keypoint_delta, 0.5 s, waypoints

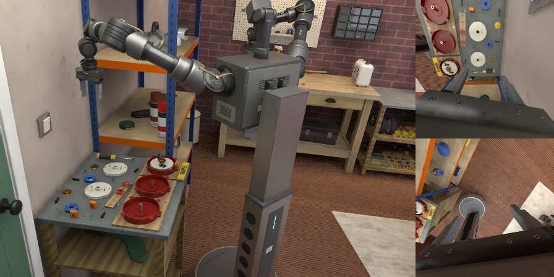R 282 497 1942, 0 100 0, 77 0 64, 110. L -473 525 1434, 1 100 0, -93 1 36, 70. Base. Camera 949, 3 44 90, 100 -7 0

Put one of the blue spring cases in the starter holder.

R500500500 L470557466494500482503501514 B500500500
